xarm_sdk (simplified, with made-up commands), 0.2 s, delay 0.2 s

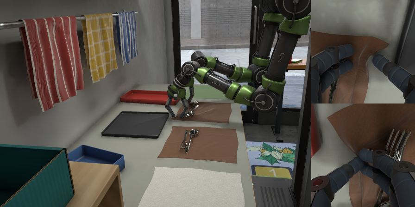R 521 -47 33, 0 0 -100, -100 0 0, 0, tips 0 -8 146, 12 3 147, -12 3 148. L 543 111 21, 0 0 -100, 100 0 0, 25, tips 0 22 146, 12 -20 147, -12 -20 147. Base. Camera 329 1328 515, 24 -91 -33, -97 -23 -6
right.set_servo_cartesian([520.6, -47.5, 33.2, -180.0, -0.1, -90.2])
right.set_gripper_position(0)
right.move_thumb(0.0, -7.5, 146.3)
right.move_index(11.5, 3.4, 147.3)
right.move_middle(-11.5, 2.6, 147.6)
left.set_servo_cartesian([542.5, 111.4, 21.4, 179.9, 0.0, 89.9])
left.set_gripper_position(168)
left.move_thumb(0.0, 21.5, 145.6)
left.move_index(11.5, -20.5, 146.7)
left.move_middle(-11.5, -20.5, 146.6)
base.move(0.0, 0.0, 0.0)

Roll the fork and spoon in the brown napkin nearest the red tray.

right.set_servo_cartesian([520.5, -47.5, 33.2, -180.0, -0.1, -90.2])
right.move_thumb(0.0, 9.9, 137.5)
right.move_index(11.5, -10.6, 140.6)
right.move_middle(-11.5, -11.9, 140.6)
left.set_servo_cartesian([538.1, 111.7, 19.5, 180.5, 0.1, 89.9])
left.set_gripper_position(236)
left.move_thumb(0.0, 26.9, 145.6)
left.move_index(11.5, -25.8, 146.8)
left.move_middle(-11.5, -25.8, 146.6)
base.move(0.0, 0.2, 0.0)
